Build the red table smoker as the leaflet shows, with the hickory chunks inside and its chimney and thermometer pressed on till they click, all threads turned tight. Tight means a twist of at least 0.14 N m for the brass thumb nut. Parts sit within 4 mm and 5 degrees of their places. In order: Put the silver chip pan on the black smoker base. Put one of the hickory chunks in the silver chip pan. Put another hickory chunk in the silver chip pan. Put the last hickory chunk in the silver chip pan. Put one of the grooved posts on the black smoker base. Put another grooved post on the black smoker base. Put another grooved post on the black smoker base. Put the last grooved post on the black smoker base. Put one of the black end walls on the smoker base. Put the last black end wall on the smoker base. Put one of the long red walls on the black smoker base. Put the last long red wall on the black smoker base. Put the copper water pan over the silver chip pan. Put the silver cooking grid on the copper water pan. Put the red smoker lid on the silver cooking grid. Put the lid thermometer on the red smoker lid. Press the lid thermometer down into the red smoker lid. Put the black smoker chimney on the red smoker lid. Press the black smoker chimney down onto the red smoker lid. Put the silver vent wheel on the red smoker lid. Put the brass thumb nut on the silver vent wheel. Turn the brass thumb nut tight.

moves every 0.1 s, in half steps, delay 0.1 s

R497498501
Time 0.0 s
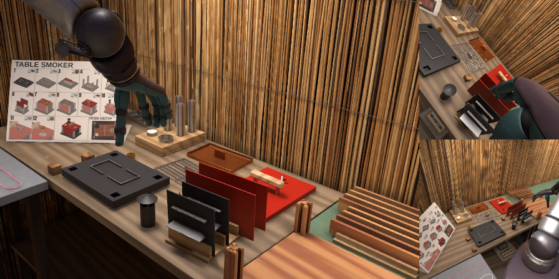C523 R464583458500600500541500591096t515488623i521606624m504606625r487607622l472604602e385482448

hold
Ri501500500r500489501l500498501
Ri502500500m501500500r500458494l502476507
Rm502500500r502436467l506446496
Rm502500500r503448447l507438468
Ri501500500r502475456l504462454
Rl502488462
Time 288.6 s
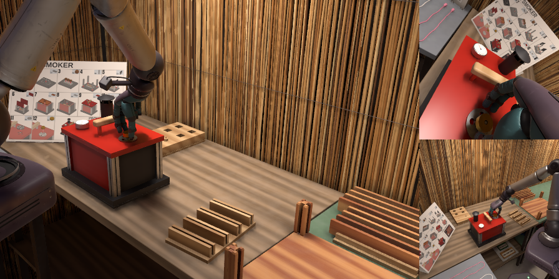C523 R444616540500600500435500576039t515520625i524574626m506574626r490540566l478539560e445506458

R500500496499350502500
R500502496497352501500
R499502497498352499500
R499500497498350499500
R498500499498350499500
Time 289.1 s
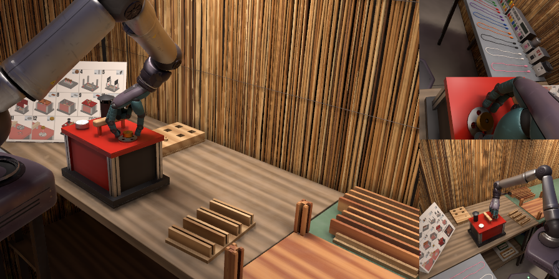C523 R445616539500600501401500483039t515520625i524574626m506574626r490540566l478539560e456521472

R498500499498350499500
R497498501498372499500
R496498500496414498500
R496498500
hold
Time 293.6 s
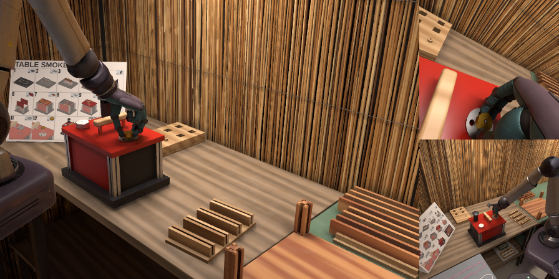C523 R446616540500600501593500536019t515526624i524561625m506560625r490543556l478542551e409494475

R494500493497640501500
R493500495497642501500
R495500496497632501500
R494500498497594501500
hold
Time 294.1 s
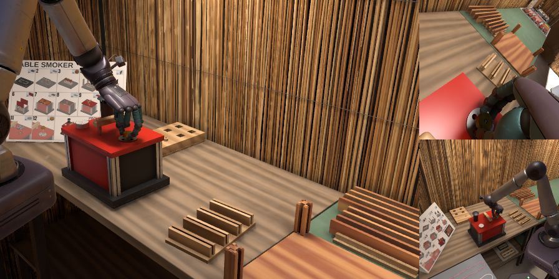C523 R445617539500600500583500443019t515526624i524561625m506560626r490543556l478542551e411503490

R496500498500520500500
hold
hold
hold
Rt502514496i498492498
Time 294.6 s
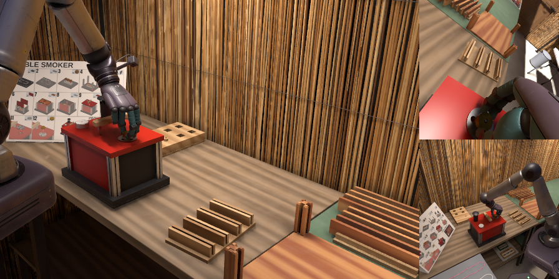C523 R445617539500600500568500426019t515526624i524561625m506560626r490543556l478542551e413505493

Rt501507498i499496499m500497499
Rt500499500i500500499m500501500
Rt500497500i500502500m500502500
Rt500495500i500504500m500504500
Rt500491500i500512500m500513500r500498502l500499502
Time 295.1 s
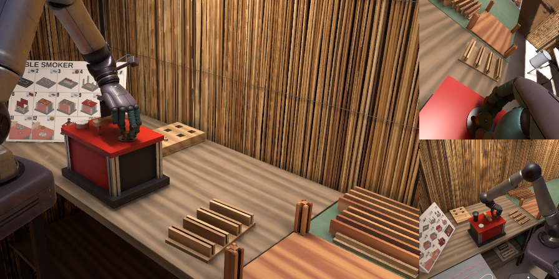C523 R445617539500600500568500427023t515524624i524563626m506562626r490543556l478542551e413505493

Rt500495500i499512499m500514499r500499504
R502498496t500499500i500508499m500508499r500498507l501498506
Ri500501500l501499503
Rm500498500r500499503l501498504
Rr500500502l501499503
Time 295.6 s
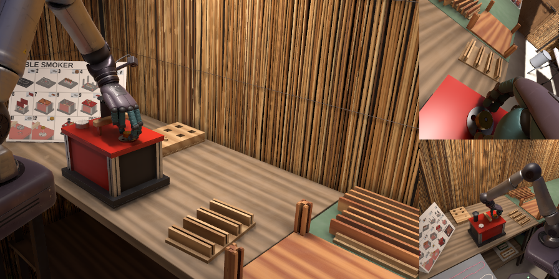C523 R445617539500600500568500427040t515520624i524574625m506574625r490541562l478540556e412505493

R501498498500472500500r500500502
R503498499500430500500l500500502
R501498498500394500500r500500502
R501498498500372500500e480454429
R499498497500364500500r500499501
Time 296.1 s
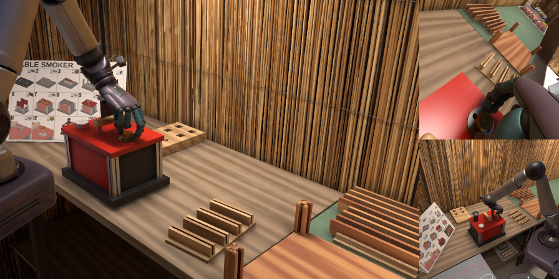C523 R445617539500600500590500457038t515520624i524573625m506573625r490541565l479539559e411502489

R498498499500360500500
R496498498500360500500
R496500498500360500500
R495500496500372500500
R496500494500392500500e521490455
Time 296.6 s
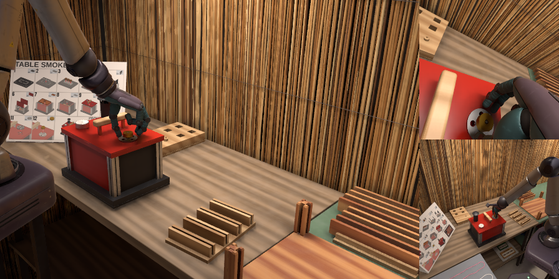C523 R445617540500600500587500550038t515520624i524573625m506573625r490540566l479539559e409494474

R496500494500408500500
R498500495500418500500
R499500493499420502500
R500498494499420502500
R502496496502418501500
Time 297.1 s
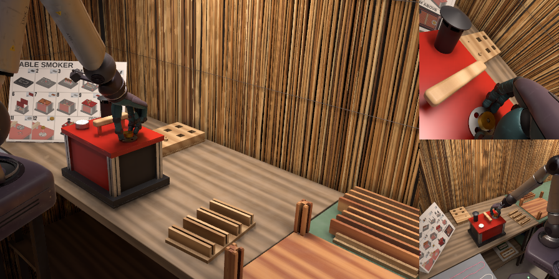C523 R444617540500600499540501592038t515520624i524573625m506573625r490540566l479539559e417494465

R501494498502408501500
R501496498502390501500
R501496498502376501500
R502498496502366501500
R502498496502362501500
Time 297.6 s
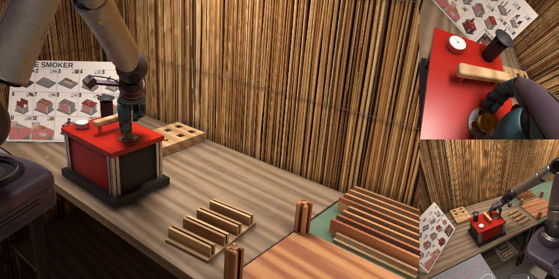C523 R444617540500600500469501595038t515520624i524573625m506573625r490540566l479539559e436500457

R502500494500362500500
R502500494499362502500
R500500494497362501500
R500500496497360501500
R500500496498360499500
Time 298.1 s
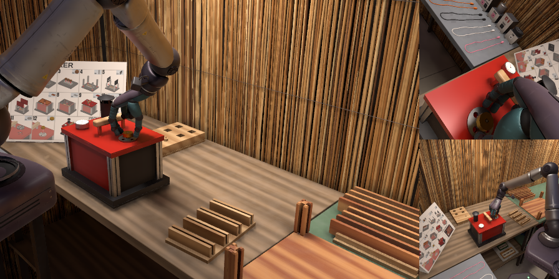C523 R444617539500600500404500528038t515520624i524573625m506573625r490540566l479539559e451513464

R499500497498360499500
R498500499498362499500
R498500499498362499500
R496498500498362499500
R496498500498388499500
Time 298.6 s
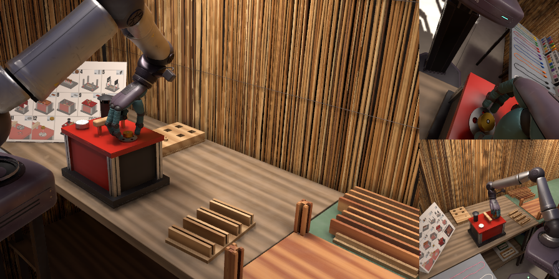C523 R445617539500600501423501437038t515520624i524573625m506573625r490540566l479539559e454524480

R496498500498428499500
hold
hold
hold
hold
